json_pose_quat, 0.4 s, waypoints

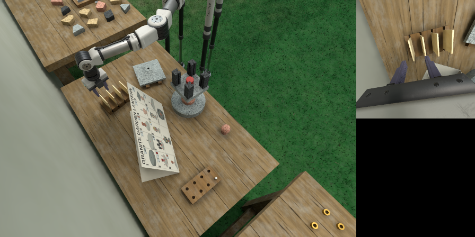R 896 -163 168, -1 -1 -100, -93 37 1, 47. Base. Camera 1306 448 1042, -42 -18 -89, -40 92 0
{"arm": {"position": [0.896, -0.163, 0.168], "rotation": [0.006, 0.560, -0.828, 0.001], "gripper": 0.047}, "base": [0.000, 0.000, 0.000]}

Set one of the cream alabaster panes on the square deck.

{"arm": {"position": [0.899, -0.167, 0.129], "rotation": [0.004, 0.560, -0.828, 0.004]}}
